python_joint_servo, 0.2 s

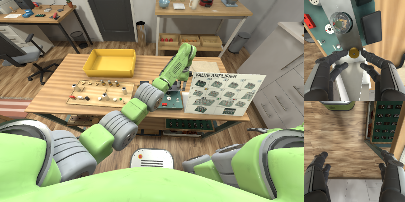R joints 71 -13 74 55 112 157 39, 217 -594 868, 0 0 -100, 100 3 0, 126, tips 18 -74 147, 18 74 147, -18 74 147, -18 -74 147. L joints -35 52 24 28 144 126 -24, 570 -192 913, -4 -15 -99, 96 -28 0, 32, tips 18 24 146, 18 -24 146, -18 -24 147, -18 24 147. Torso joints 645. Base. Camera 101 0 1476, 52 2 -86, 4 -100 0
right.servo_j([1.240, -0.223, 1.292, 0.964, 1.950, 2.749, 0.678])
right.gripper.move(0.126)
right.move_thumb(0.018, -0.074, 0.147)
right.move_index(0.018, 0.074, 0.147)
right.move_middle(-0.018, 0.074, 0.147)
right.move_ring(-0.018, -0.074, 0.147)
left.servo_j([-0.612, 0.910, 0.425, 0.483, 2.516, 2.198, -0.415])
left.gripper.move(0.032)
left.move_thumb(0.018, 0.024, 0.146)
left.move_index(0.018, -0.024, 0.146)
left.move_middle(-0.018, -0.024, 0.147)
left.move_ring(-0.018, 0.024, 0.147)
torso.move(0.645)
base.move(0.000, 0.000, 0.000)

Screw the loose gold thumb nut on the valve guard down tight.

left.servo_j([-0.616, 0.889, 0.422, 0.529, 2.506, 2.197, -0.253])
left.gripper.move(0.031)
left.move_index(0.018, -0.024, 0.147)
left.move_ring(-0.018, 0.023, 0.147)
